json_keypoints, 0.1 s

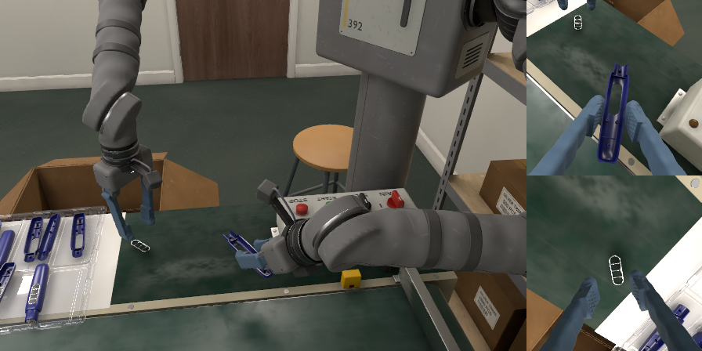R 588 -168 58, 0 0 -100, 98 21 0, 38. L 496 73 92, -2 -72 -70, -100 4 0, 24. Camera 866 485 657, -56 -59 -58, -73 69 1
{"right": {"points": [588.2, -168.1, 177.8, 559.4, -174.3, 57.9, 616.4, -162.1, 57.7]}, "left": {"points": [498.7, 159.0, 175.4, 473.7, 73.6, 91.8, 518.0, 72.0, 92.0]}}

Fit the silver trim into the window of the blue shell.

{"right": {"points": [590.2, -166.0, 166.8, 565.4, -171.3, 46.8, 614.5, -160.8, 46.7]}, "left": {"points": [498.7, 158.8, 175.4, 474.9, 73.4, 91.8, 516.8, 71.9, 92.0]}}
